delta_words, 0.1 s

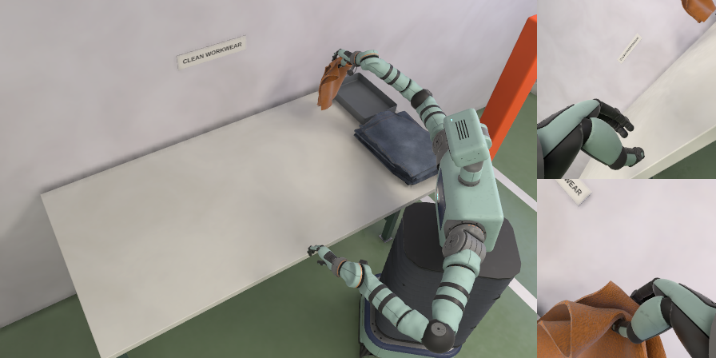R 333 1242 1788, -29 88 38, -53 -47 71, 7, tips 13 29 104, 17 49 105, 4 49 104. L 204 1422 899, -36 86 36, 61 50 -61, 26, tips 13 -20 104, 18 -59 106, 4 -59 105. Base. Camera 1554, 2 75 66, 100 -3 0

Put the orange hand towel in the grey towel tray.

R right 24 down 1 away 27 tipnear 1 cw 2 tipright 1 close 7t501517493i499489496m500495498 L right 0 tipaway 0 close 1t500500500i500500500m500500500 B500500500
